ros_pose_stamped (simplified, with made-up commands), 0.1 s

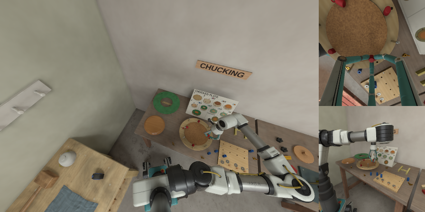R 276 -481 99, 1 0 -100, -10 -100 0, 15, tips 0 -15 198, 11 7 198, -12 7 198. Base. Head -10 58. Camera 85 -24 1006, 52 -9 -85, -17 -98 -1
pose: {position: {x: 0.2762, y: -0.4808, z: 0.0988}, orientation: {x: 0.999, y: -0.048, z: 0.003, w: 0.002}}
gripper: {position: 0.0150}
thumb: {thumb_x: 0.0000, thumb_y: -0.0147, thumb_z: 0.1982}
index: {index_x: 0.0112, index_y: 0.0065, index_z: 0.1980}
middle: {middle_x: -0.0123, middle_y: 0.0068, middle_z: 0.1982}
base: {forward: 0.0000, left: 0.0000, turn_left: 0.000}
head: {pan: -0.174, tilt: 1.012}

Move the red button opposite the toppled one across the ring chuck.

pose: {position: {x: 0.3156, y: -0.4168, z: 0.1075}, orientation: {x: 0.999, y: -0.048, z: 0.002, w: 0.002}}
gripper: {position: 0.0002}
thumb: {thumb_x: 0.0000, thumb_y: -0.0027, thumb_z: 0.1942}
index: {index_x: -0.0044, index_y: -0.0025, index_z: 0.1913}
middle: {middle_x: 0.0028, middle_y: -0.0021, middle_z: 0.1922}
base: {forward: -0.0001, left: 0.0001, turn_left: 0.000}
head: {pan: -0.173, tilt: 1.012}
